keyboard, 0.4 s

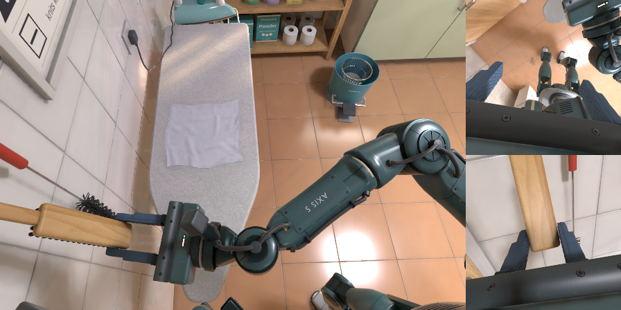R -181 441 84, -99 7 13, 12 -6 99, 41. L -47 318 -60, 0 100 0, 68 0 73, 110. Camera 1753, -2 90 45, 100 2 0

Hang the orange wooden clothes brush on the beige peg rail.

R> a29 f20 q1 j5 x10
